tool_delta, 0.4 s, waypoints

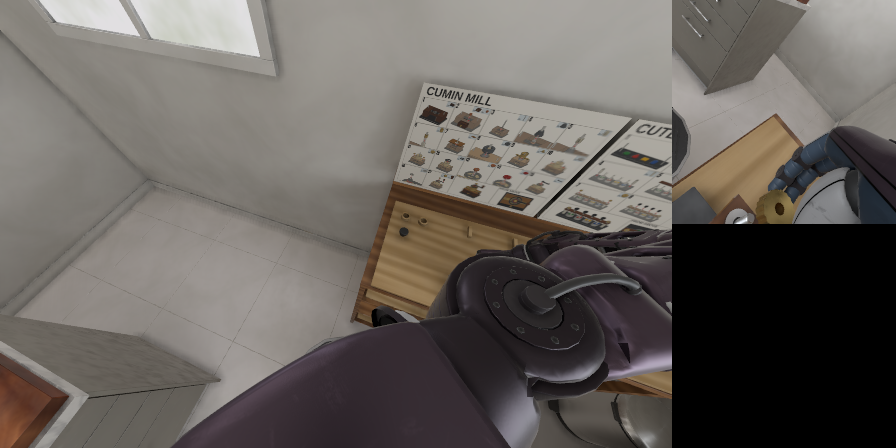R 387 608 215, -1 100 0, -98 -1 17, 21, tips 12 20 105, 19 54 105, 5 53 105, -9 36 47, -18 35 43. Base. Head -30 57. Camera 764, 0 84 54, 100 0 0

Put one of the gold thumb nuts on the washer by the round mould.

R502498512500500500485t502516496i500493497m500493497r501499501l501499501 B500500500
